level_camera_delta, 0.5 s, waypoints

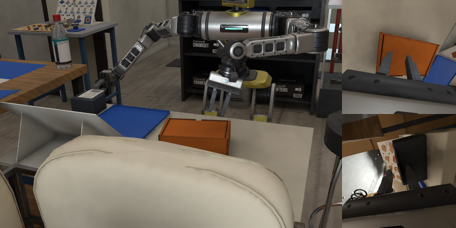R -376 564 1689, -36 10 -93, 3 99 10, 30. L 135 479 1171, -29 95 -12, -94 -26 21, 32. Base. Camera 640, -2 38 92, 100 4 0

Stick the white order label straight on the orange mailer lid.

R500499500500500500470 L500500500500500500500 B500500500
